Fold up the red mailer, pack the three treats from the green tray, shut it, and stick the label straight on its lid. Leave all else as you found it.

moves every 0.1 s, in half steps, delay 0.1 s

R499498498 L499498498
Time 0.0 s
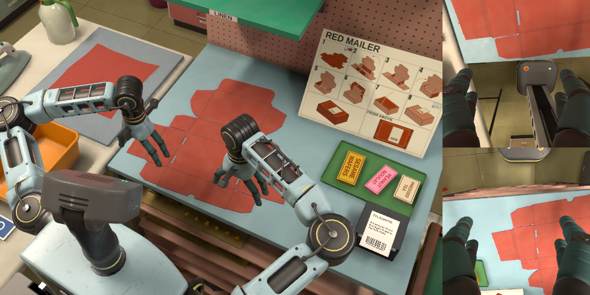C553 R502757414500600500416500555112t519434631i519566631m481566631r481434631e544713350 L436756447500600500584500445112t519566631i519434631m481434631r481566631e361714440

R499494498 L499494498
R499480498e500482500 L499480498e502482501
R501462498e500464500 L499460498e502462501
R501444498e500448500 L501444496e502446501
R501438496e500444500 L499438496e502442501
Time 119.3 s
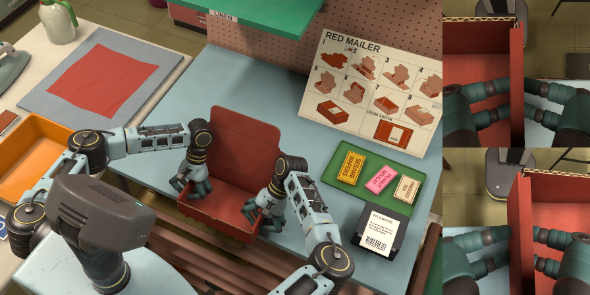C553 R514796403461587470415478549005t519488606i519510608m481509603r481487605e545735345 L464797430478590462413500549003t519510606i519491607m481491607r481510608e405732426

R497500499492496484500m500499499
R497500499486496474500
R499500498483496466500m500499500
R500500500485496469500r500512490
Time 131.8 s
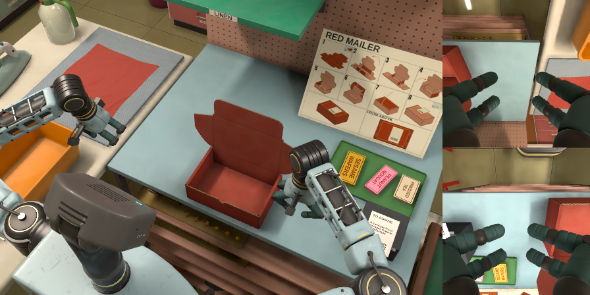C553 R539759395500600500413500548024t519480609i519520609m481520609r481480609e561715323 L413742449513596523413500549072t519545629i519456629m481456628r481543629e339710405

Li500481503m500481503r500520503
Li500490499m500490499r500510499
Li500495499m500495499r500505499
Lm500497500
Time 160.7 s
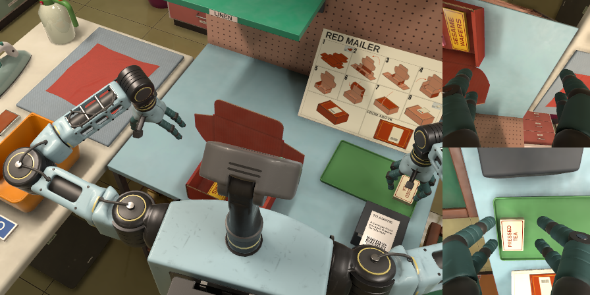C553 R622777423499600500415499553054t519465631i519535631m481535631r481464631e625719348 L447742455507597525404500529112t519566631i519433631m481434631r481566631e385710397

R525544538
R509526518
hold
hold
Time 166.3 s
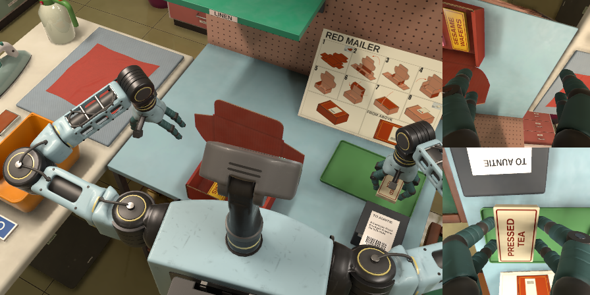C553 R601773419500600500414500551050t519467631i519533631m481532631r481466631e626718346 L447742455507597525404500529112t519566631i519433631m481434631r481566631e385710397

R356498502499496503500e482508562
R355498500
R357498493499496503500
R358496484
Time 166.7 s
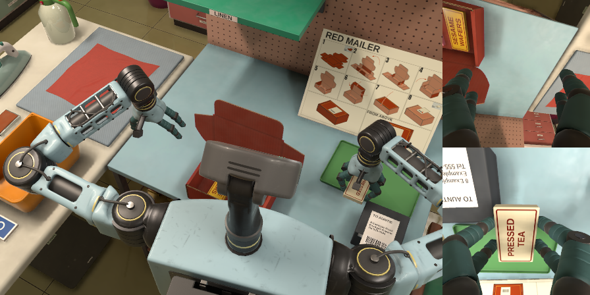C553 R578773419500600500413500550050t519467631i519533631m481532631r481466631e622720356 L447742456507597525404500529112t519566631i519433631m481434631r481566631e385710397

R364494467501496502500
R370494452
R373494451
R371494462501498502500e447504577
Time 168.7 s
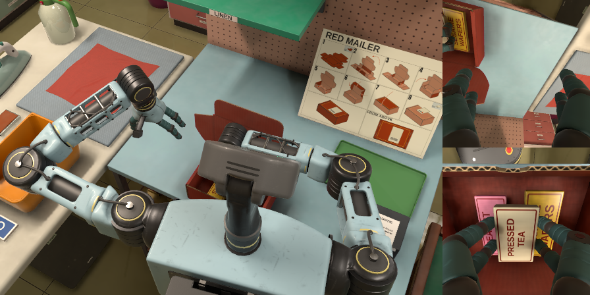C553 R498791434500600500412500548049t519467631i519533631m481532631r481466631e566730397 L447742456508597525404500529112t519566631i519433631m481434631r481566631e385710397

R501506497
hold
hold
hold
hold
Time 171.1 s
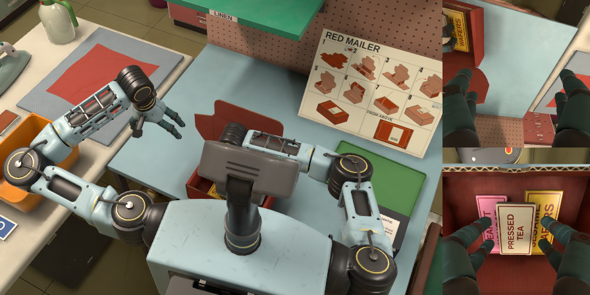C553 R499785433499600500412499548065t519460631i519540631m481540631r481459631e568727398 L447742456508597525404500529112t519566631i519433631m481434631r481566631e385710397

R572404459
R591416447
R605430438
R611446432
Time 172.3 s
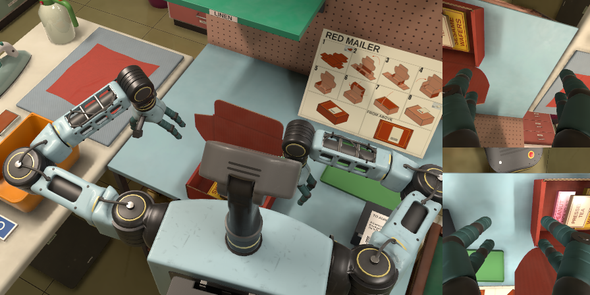C553 R535762412499600501412499548065t519460631i519540631m481541631r481459631e605720382 L447742456508597525404500529112t519566631i519433631m481434631r481566631e384710397

hold
hold
B496506496
R501500497 B491517490
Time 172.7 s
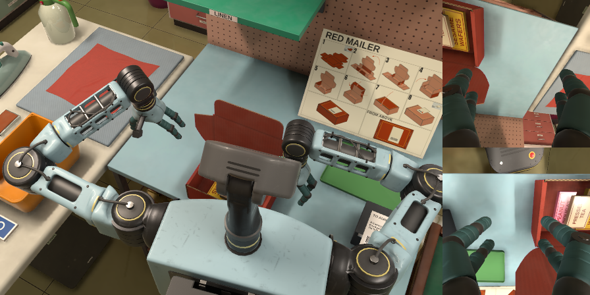C553 R535762411499600500412499548065t519460631i519540631m481541631r481459631e604720381 L447742456507597525404500529112t519566631i519433631m481434631r481566631e384710397

B484530483
B478541478
B473550473
B471556470
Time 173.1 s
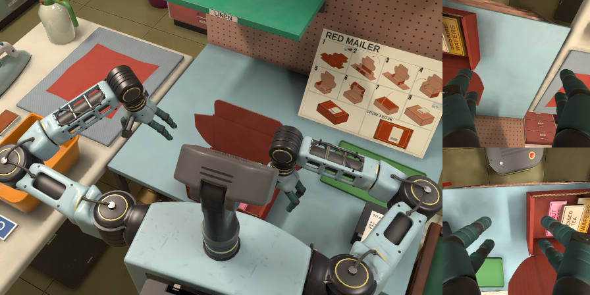C553 R522762405499600500415499553065t519460631i519540631m481541631r481459631e589720372 L437742455509597524406500535112t519566631i519433631m481434631r481566631e371710400

B470558469
B471556469
B473552471
B476545475
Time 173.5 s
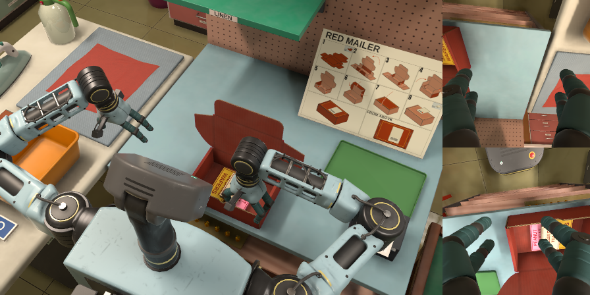C553 R502762399500600500420500560065t519460631i519540631m481541631r481459631e567720359 L421742456511597523410500543112t519566631i519433631m481434631r481566631e352710407

B481536480
B487524486
B494512493
hold
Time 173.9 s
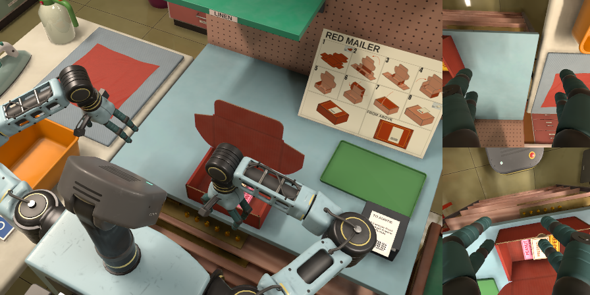C553 R492762396500600500423500564065t519460631i519540631m481541631r481459631e556720353 L414742457513597523412500547112t519566631i519433631m481434631r481566631e343710412

hold
hold
hold
hold
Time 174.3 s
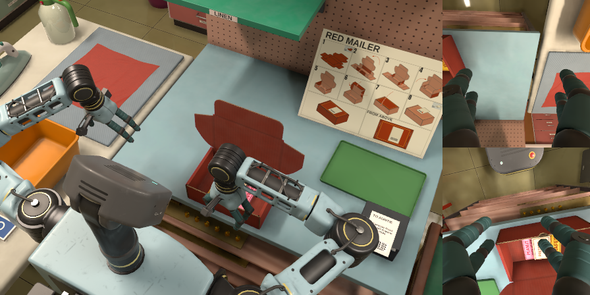C553 R494762396499600500423499564065t519460631i519540631m481541631r481459631e556720354 L416742457512597523412500547112t519566631i519433631m481434631r481566631e343710411

hold
hold
hold
R501496497 L501496497
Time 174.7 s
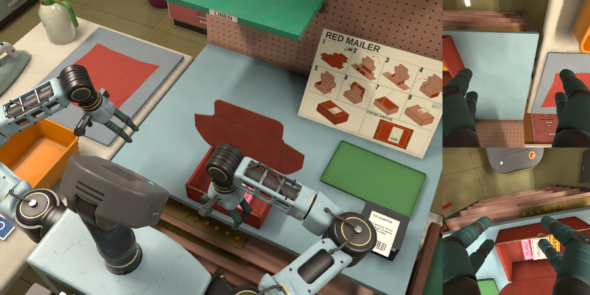C553 R493762396500600500423500564065t519460631i519540631m481541631r481459631e556720354 L415742457512597523412500547112t519566631i519433631m481434631r481566631e343710411

R501486497e500486500 L500484496e501486502
R501468497e500470500 L498468497e501470502
R501450497e500452500 L501448497e502454503
R501436497e499442503 L501436497e503446505
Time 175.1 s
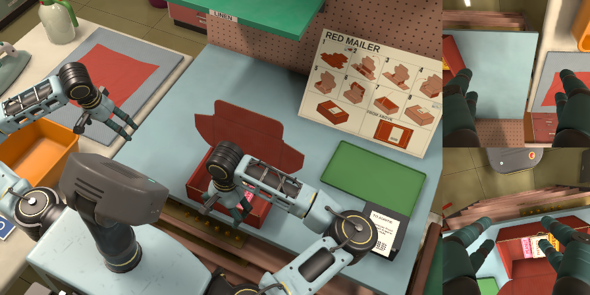C553 R493758396500600500423500564065t519460631i519540631m481541631r481459631e556716354 L415738457512597523412500547112t519566631i519433631m481434631r481566631e343706411

R501436497e499442503 L502434496e503444505
R501440497e498444501 L501438497e502444503
R501442497e500446500 L501442497e501444502
R501446497e500446500 L501446497e501444502
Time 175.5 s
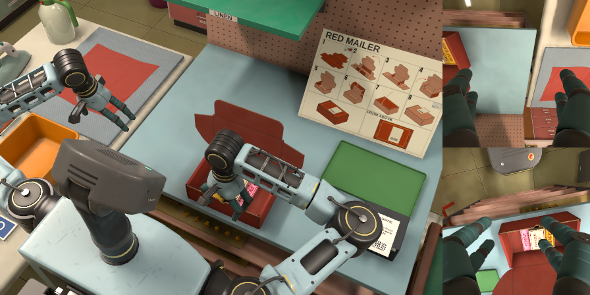C553 R493748396500600500423500564065t519460631i519540631m481541631r481459631e555707354 L415728457512597523412500547112t519566631i519433631m481434631r481566631e343697412

R501454497e500450500 L501454497e499446498
R501472497e501464497 Le499460498
hold
hold
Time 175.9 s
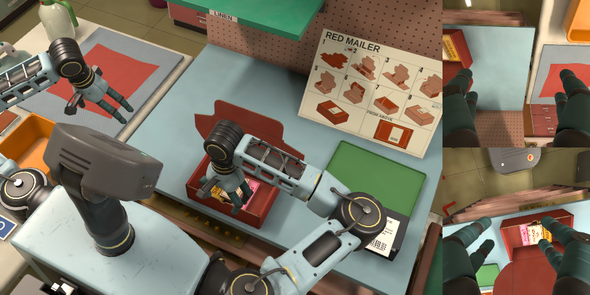C553 R493742396500600500423499564065t519460631i519540631m481541631r481459631e555700354 L415722457512597523412500547112t519566631i519433631m481434631r481566631e342690411

hold
R501498497
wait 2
R515496498503492501500t500511500i500489500m500489500r500511500 L516502492501510497500t500489500i500512500m500510500r500489500
R532494499505482501500t500512500i500488500m500488500r500512500 L532506487501520495500t500488500i500513500m500512500r500488500
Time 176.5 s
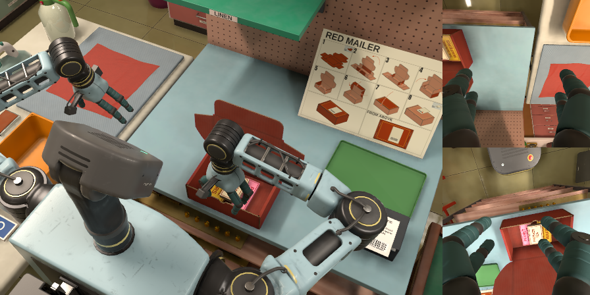C553 R493742396500600500423500564064t519460631i519540631m481540631r481459631e556700354 L415722457512597523412500547112t519565631i519434631m481434631r481566631e342690411

R555490502507470503500t500512500i500488500m500488500r500512500 L552514485502532492500t500489500i500512500m500511500r500488500
R568488503508460502500t500503500i500496500m500496500r500504500 L564518482503542489500t500489500i500511500m500510500r500489500
R574488506509456504500t500510498i500484496m500484496r500516496 L571520485502546487500t500489500i500512500m500510500r500489500
R573488509511454503500t500504500i500494499m500494499r500506499 L572520487502548487500t500489500i500512500m500510500r500489500
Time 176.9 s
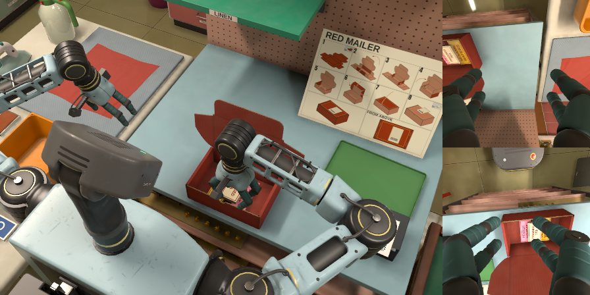C553 R501741397498600504413496550040t519472631i519529631m481529631r481471631e561700346 L423725455521596521422503562084t519550632i519449631m481448632r481551631e344690414

R573490512511454503500t500513497i500481495m500481495r500519495 L570522492503548486500t500489500i500512500m500510500r500489500
R569490514511454503500t500498501i500504501m500504501r500497501 L571522497503548486500t500489500i500512500m500510500r500489500
R568492515510454501500i500506502r500495502 L568522501503548486500t500489500i500512500m500510500r500489500
R565492519511454503500 L568520503503548486500t500488500i500512500m500511500r500489500
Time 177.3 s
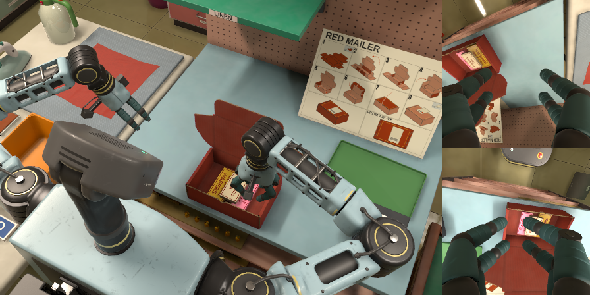C553 R513739400494599509404492525023t519479630i519518629m481518629r481482629e565699337 L435729454532594515442508581056t519536632i519463631m481460632r481539631e349692418

R562494521511454503500 L566522509503550486500t500495500i500506500m500511500r500488500
R560494522511454503500 L564522513503550486500t500495500i500505500m500511500r500495500
R557496524511454503500 L561522516503548486500i500504500m500506500r500494500
R556496527513454502500r500499500 L560522518503548486500t500496499i500504499m500504499r500496499
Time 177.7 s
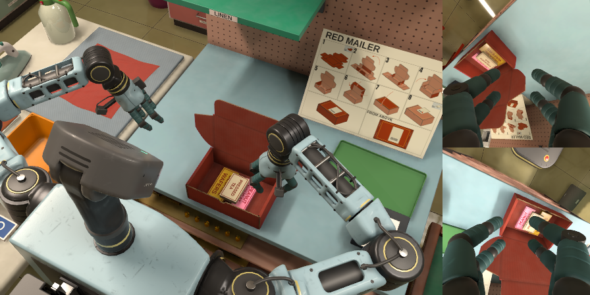C553 R523738404489599512401489499033t519475631i519525631m481525631r481476631e566700332 L446732456542591505467510594039t519527632i519472631m481472632r481528632e355694423

R554496531513454502500 L557522521503548486500t500491498i500512497m500511497r500486497
R550496533513454502500 L555522525503548486500t500499500i500501500m500502500r500499500
R547496535511454503500 L553522529503548486500m500499500e557516533
R543498537511454503500 L552522532502548487500t500504501r500505501e562512533
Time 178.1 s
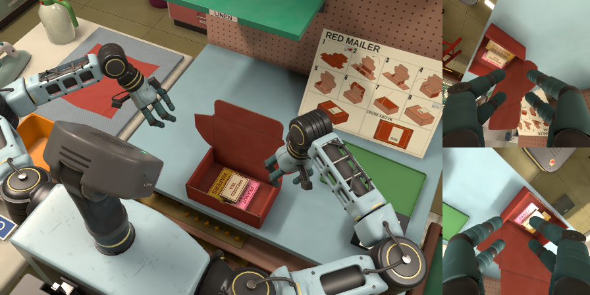C553 R532738409484598515405488473034t519475631i519525631m481525631r481475631e567700331 L456736459548587494495510599028t519522631i519478630m481478631r481521631e363697429

R540498539511454503500e494498520 L550522535502548487500t500502500m500498500e569516533
R538500540511454503500 L547522539502548487500e577520530
R536498544511454503500 L546520545503548486500e585522528
R535500546513454502500 L543522548503546486500e593518526
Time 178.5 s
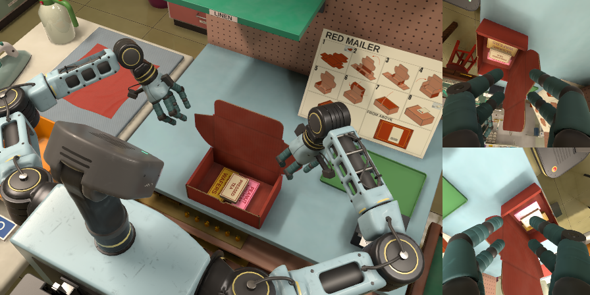C553 R538738416478596515415489448034t519475631i519525631m481525631r481475631e566700334 L464740465551584480523509597033t519525631i519475631m481475631r481525631e375700434

R530502550513454502500 L538520547504542488500
R527506552513454502500 L531516540504534491500
R522512552510456501500 L520508525503522493500
R517516551510456501500 L509502511502512496500
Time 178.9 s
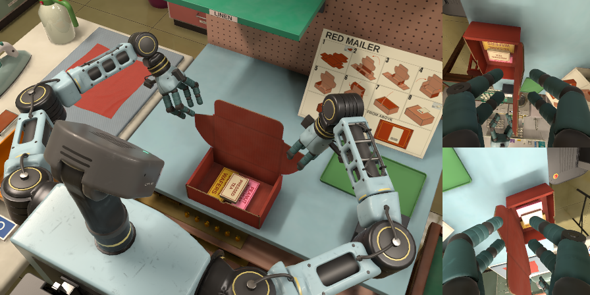C553 R543738424472595514432491427034t519475631i519525631m481525631r481475631e563700342 L470743473550581469545506589034t519525631i519475631m481475631r481525631e388702437

R512518547510460501500
R507516538510466501500
R503510524507478500500
hold
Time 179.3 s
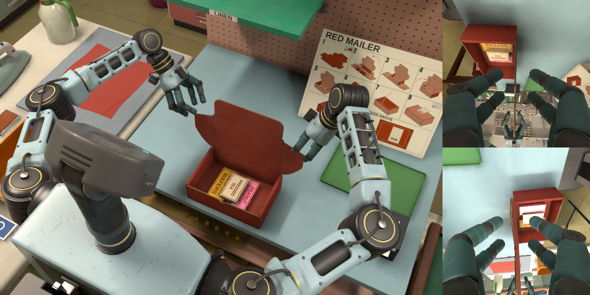C553 R546741432468594512450494414034t519475631i519525631m481525631r481475631e558701350 L471743474550580468548505587034t519525631i519475631m481475631r481525631e389702437

R501502502
hold
hold
hold
hold
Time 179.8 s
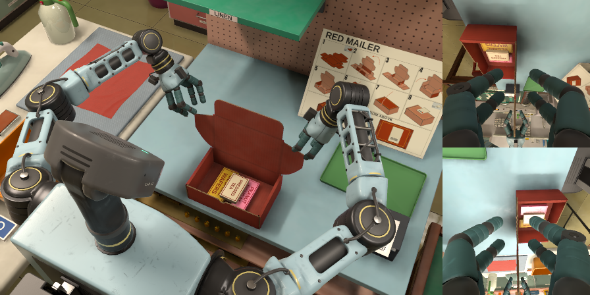C553 R546742433468594513452495412034t519475631i519525631m481525631r481475631e558701350 L471743474550581468548505587034t519525631i519475631m481475631r481525631e389702437

hold
R498498497
R496498498
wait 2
R495508499t500505500i500495500m500496500r500505500 L504508495t500495500i500505500m500505500r500495500
R493520500 L509516492
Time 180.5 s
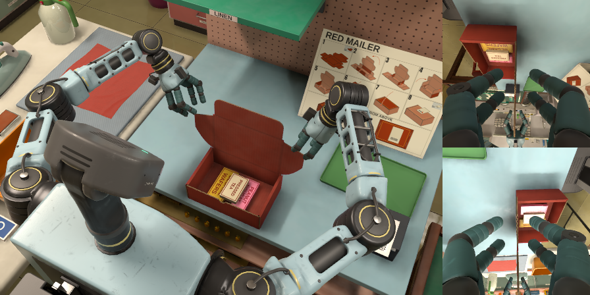C553 R545742433468594513452495412032t519476631i519524631m481525631r481476631e558701350 L471744474550581468548505588032t519524631i519476631m481476631r481524631e389702437

R489528502t500505500i500495500r500505500 L514526489t500495500i500505500m500505500r500495500
R488532503t500505500i500495500m500496500r500505500 L515528486t500495500i500505500m500505500r500495500
R488532503t500505500i500495500m500496501r500505500 L517530485t500495500i500505500m500505500r500495500
R487534501t500505500i500495500r500505500 L515528486t500495500i500505500m500505500r500495500
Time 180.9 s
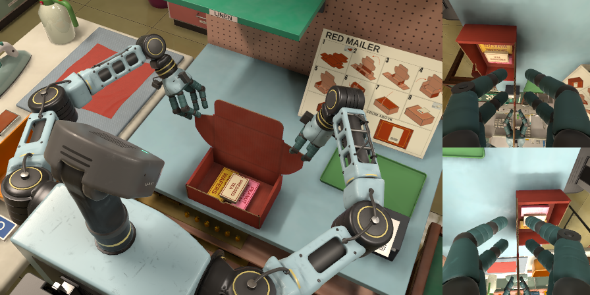C553 R544747434468594512452495412019t519483631i519518631m481520631r481482631e557703351 L474748472550581468548505587019t519517631i519482631m481482631r481518631e391704437

R487532501t500505500i500495500m500496500r500505500 L516528488t500495500i500505500m500505500r500495500
R487530501500502500500t500505500i500495500m500495500r500505500 L514526489t500495500i500505500m500505500r500495500
R491520501t500505500i500495500m500495500r500505500 L511518491t500495500i500505500m500505500r500495500
Rt500505500i500495500m500495500r500505500 Lt500495500i500505500m500505500r500495500
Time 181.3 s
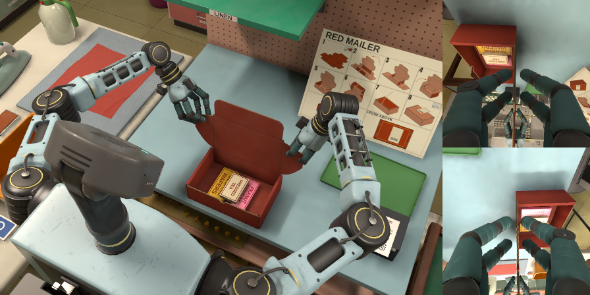C553 R542752435468594512452495413007t519489631i519512631m481515631r481488631e557706351 L476753471550581468548505587007t519511631i519488631m481488631r481512631e392706436

Rt500505500i500495500m500495500r500505500 Lt500495500i500505500m500505500r500495500
Rt500505500i500495500m500495500r500505500 L500500496501498502500t500495500i500505500m500505500r500495500
R496498493500510500500t500502500i500495500m500495500r500505500 L498498492501490502500t500496500i500505500m500500499r500495500
R494498490499520498500t500499500i500500499m500495500r500504500 L495498489501480502500t500493496i500511495m500511495r500490495
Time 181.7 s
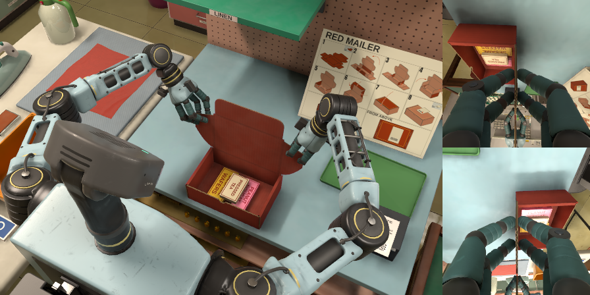C553 R542752435468594513451495413000t519493632i519509632m481510631r481492631e557706351 L477753471550581469547505588000t519507632i519491632m481491632r481507631e392706436

R490498487499532498500t500502499i500497498m500499499r500502499 L493500485501468502500t500486492i500522487m500522488r500480488
R488498484499540498500t500510495i500486493m500488494r500512493e518498472 L493498481501458502500t500480487i500530479m500531480r500473481e446494493
R485498483499546498500t500518491i500476487m500477487r500523486 L492498479501454502500i500528481m500530481e444490492
R485498483499550498500t500522487i500470481m500470480r500529480 L493498476501452502500r500475483
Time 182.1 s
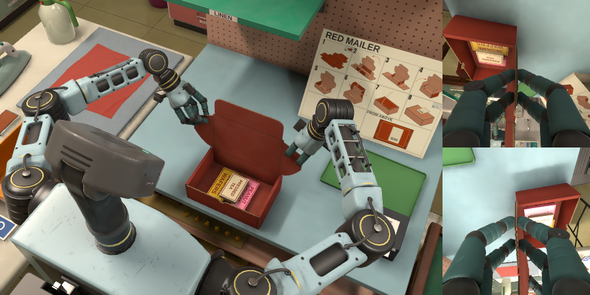C553 R540752433472594518434495425000t519493631i519507631m481509631r481495630e560706346 L476753469554582480528505596000t519506630i519493631m481492630r481505630e383705435

R484498486499550498500m500470481r500528482 L495498477501450502500t500481489
R484498486499550498500i500472482r500527482 L497496476501450502500
R484498489499550498500t500521488 L500496477501450502500
R484498489499550498500 L501496478501452502500
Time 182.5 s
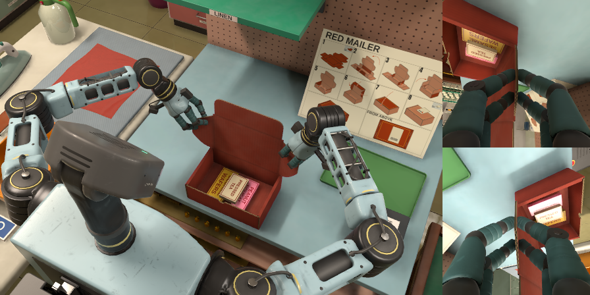C553 R538752431480595525416496446000t519494631i519506630m481508631r481495630e562706342 L475753466556583497500504600000t519506630i519494630m481492630r481505630e375703433

R483498492499548498500 L503498477499452503500
R483498492499548498500 L505498478499450503500
R481498493499550498500 L507498477499450503500
R480498494499550498500 L508498479501450502500
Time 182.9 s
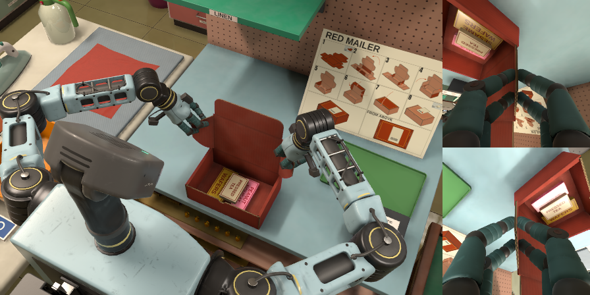C553 R536752430488595528404497471000t519494631i519506630m481508631r481495630e562706340 L476753463554583512473504596000t519506630i519494630m481493630r481506630e373702433

R478498495499550498500 L510498478501450502500e513490506
R478498495502550499500 L509498476503452501500e519492507
R478498495502548499500 L511498475504452500500e521496508
R476498496503548498500 L511500475506452499500m500527483e529506508
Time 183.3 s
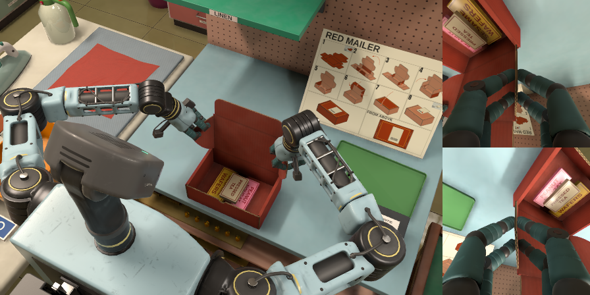C553 R533752429498595530400498499000t519494631i519506630m481508631r481495630e562706341 L477753460548583527448502585000t519506630i519494630m481493630r481506630e375701434

R475500494504548495500 L510500475508450498500
R474500495506548494500 L510502475508450498500
R473502493509548495500e492500517 L510502475509450495500
R473502493511548495500 L509504473510452494500
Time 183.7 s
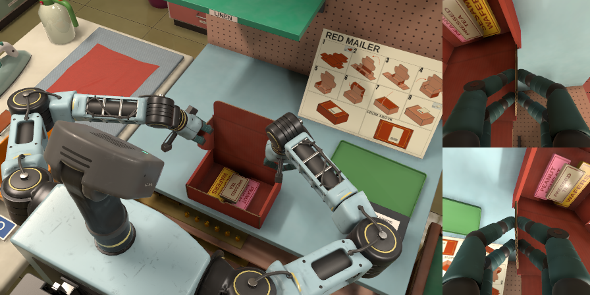C553 R530752429509594532404500526000t519494631i519506630m481507630r481495630e561707343 L478753457539581543426500568000t519506630i519493630m481493630r481506630e380703435

R472504489516546495500 L507504470512454493500
R470506485517544494500 L505506466514454489500
R468510478523542491500 L502510461519458486500
R467514473528538488500 L498516459525462483500
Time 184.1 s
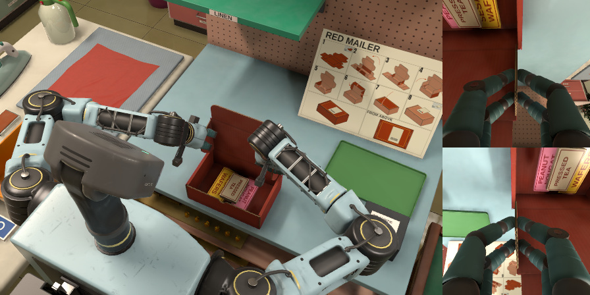C553 R526753427521591536414500550000t519494631i519506630m481507630r481495630e560708345 L479754452531576558411501546000t519506630i519493630m481493630r481506630e387707436

R468520466535526484500 L490520457532474480500
R470526462540514481500 L483528457538484477500
R473532460542504477500 L481532458542494477500
R475536459542500477500 L481536460544498476500
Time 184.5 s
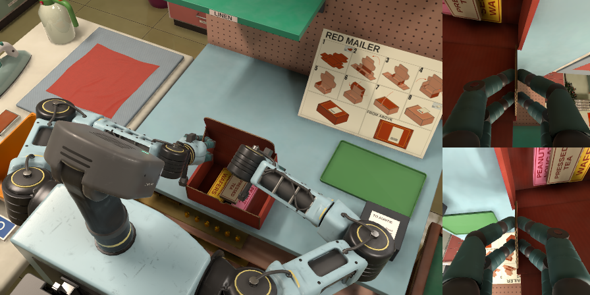C553 R521757422534579551420496560000t519494631i519506630m481507630r481495630e559713342 L477758446531559574407504536000t519506630i519493630m481493630r481506630e390714434

R477538462542500477500 L482540462544500476500e507544484
R478542464544498476500 L484542465544500476500
R480544468544498476500 L483546468545502477500
R481546469543496474500 L482548471543502479500
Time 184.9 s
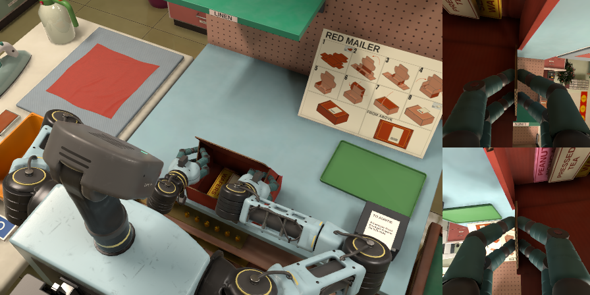C553 R519763416543559568419492558000t519494631i519506630m481507630r481495630e558719339 L474763441538535586408508537000t519506630i519493630m481493630r481506630e391721431

R486546473539494472500 L483548475543506483500
R489546474532490469500e485534495 L483546480544510487500
R494536478524486469500e491520496 L484538486540514497500e494538478
R499528482516484472500 L486528492533516504500e481530481
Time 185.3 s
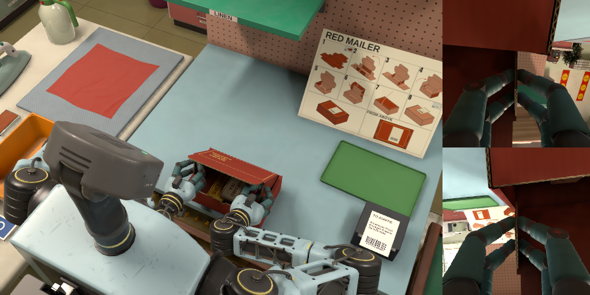C553 R517770413548538579416494553000t519494631i519506630m481507630r481495630e556725337 L472770438544510589410507543000t519506630i519493630m481493630r481506630e393728428

R500516488506486480500 L491518496520512506500e477520486
hold
hold
L499502498
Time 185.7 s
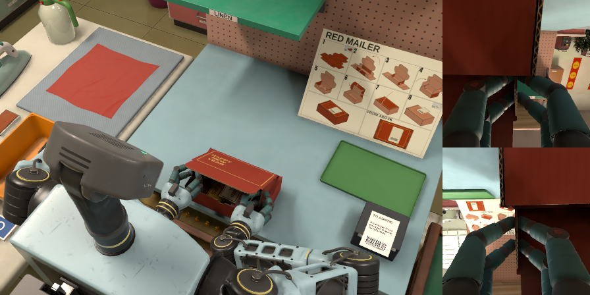C553 R517771411546531583412499548000t519494631i519506630m481507630r481494631e556725336 L471772438548504588412501548000t519506630i519493630m481494630r481506630e390731426

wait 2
Rt500511495i500485493m500485492r500516492
Rt500501500i500501500m500499500r500499500
Rt500498500i500502500m500502500r500498500
Rt500496500i500504500m500504500r500496500
Rt500492500i500507500m500508500r500492500
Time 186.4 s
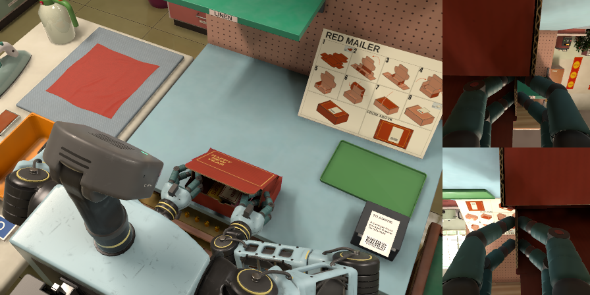C553 R517771411546531583412500548001t519491631i519509631m481509631r481492631e556725336 L471772438548504587412501548000t519506630i519493630m481493630r481506630e390731426

Rt500492500i500507500r500491500
Rt500494500m500504500r500494500
Rt500498500m500502500
R494496487
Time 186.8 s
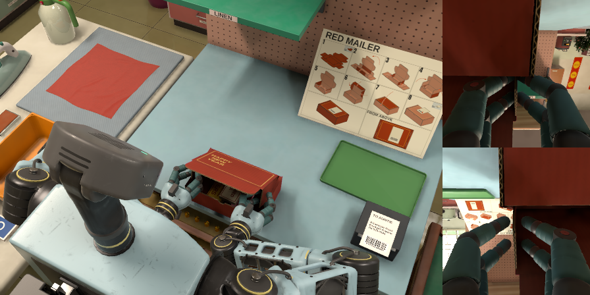C553 R517771411546531583412500548016t519483631i519515631m481515631r481484631e556725336 L471772437548504587412501548000t519506630i519493630m481493630r481506630e390731426

R483488468t500501500r500501500
R492484444500508500500
R523482425500518500500
R556480431499522498500e526482454
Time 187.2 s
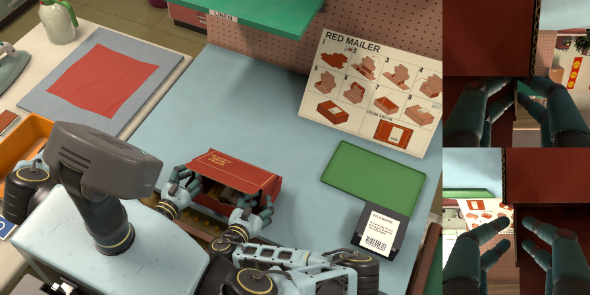C553 R516770406547532582413500550016t519484631i519516631m481516631r481484631e557726334 L470772438548504587413501548000t519506630i519493630m481493630r481506630e390731426

R577472453493516497500
R574466483486500497500
R555466506477484497500
R535468516472474496500
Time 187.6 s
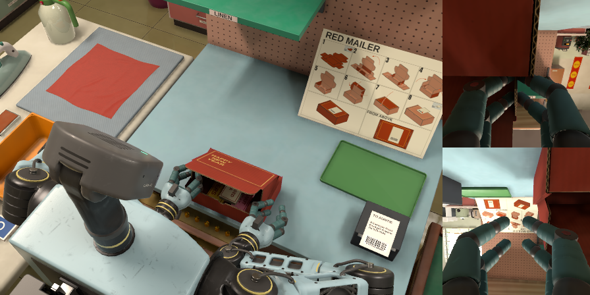C553 R527766399552535578416504555016t519484631i519516631m481516631r481484631e563718324 L471772437548504587412500548000t519506630i519493630m481493630r481506630e390731426

R521470520470472493500
R514470519469474488500
R511472519469474488500
R509476515470476490500
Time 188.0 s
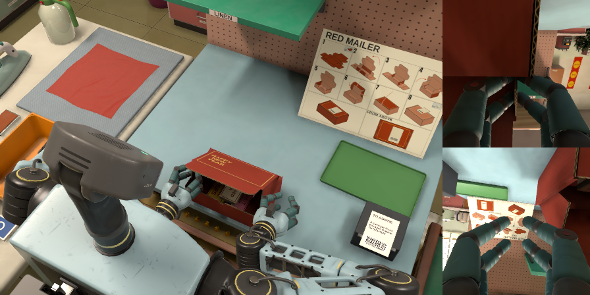C553 R531761402542546578410516540016t519484631i519516631m481516631r481484631e567709319 L471772437548504588412500548000t519506630i519493630m481493630r481506630e390731426

R507480512476476496500
R508482509478476499500
R506484506480476503500
R506486506480476503500 Li500528481r500473483
